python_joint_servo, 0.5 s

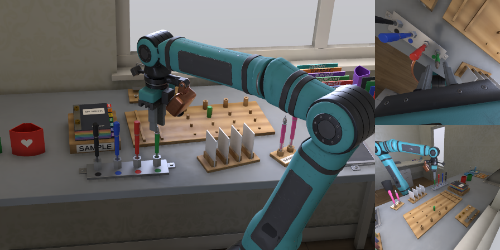R joints -56 -24 122 1 83 168, 251 286 146, -2 -1 -100, 93 -37 -1, 28. Camera -1189 -23 1047, 84 13 -52, 17 -98 3
arm.servo_j([-0.979, -0.422, 2.131, 0.009, 1.454, 2.923])
arm.gripper.move(0.028)

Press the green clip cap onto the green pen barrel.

arm.servo_j([-0.705, -0.357, 2.034, 0.001, 1.478, 2.386])
